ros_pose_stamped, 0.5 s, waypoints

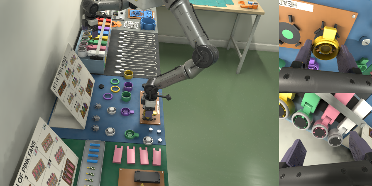R 150 -261 247, 0 -7 -100, -7 99 -7, 94. L 150 357 55, 0 0 -100, 63 78 0, 56. Base. Camera 1015 1210 1182, -52 -57 -64, -78 62 9
right_pose: {position: {x: 0.1496, y: -0.2609, z: 0.2469}, orientation: {x: -0.035, y: 0.999, z: -0.037, w: 0.000}}
right_gripper: {position: 0.0940}
left_pose: {position: {x: 0.1504, y: 0.3566, z: 0.0546}, orientation: {x: 0.335, y: 0.942, z: 0.000, w: 0.001}}
left_gripper: {position: 0.0558}
base: {forward: 0.0000, left: 0.0000, turn_left: 0.000}

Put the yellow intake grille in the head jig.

right_pose: {position: {x: 0.1501, y: -0.2612, z: 0.2471}, orientation: {x: -0.035, y: 0.999, z: -0.037, w: 0.000}}
left_pose: {position: {x: 0.1500, y: 0.3565, z: 0.0482}, orientation: {x: 0.335, y: 0.942, z: 0.000, w: 0.000}}
left_gripper: {position: 0.0462}
base: {forward: -0.0002, left: -0.0001, turn_left: 0.000}
